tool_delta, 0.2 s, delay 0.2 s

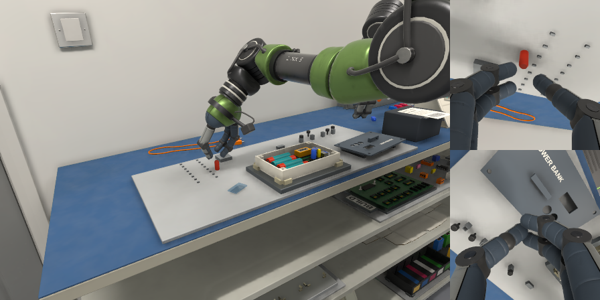R 361 203 748, 0 100 0, -3 0 -100, 0, tips 0 -6 145, 12 4 146, -12 3 146. L -41 247 637, -26 92 29, -75 0 -66, 17, tips 0 18 146, 12 -17 147, -12 -16 146. Base. Camera 308, -3 36 93, 100 7 0

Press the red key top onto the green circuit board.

R499499500t500503499i500498500m500498499 L491500502516532485501t500500500i500500500m500500500 B500500500
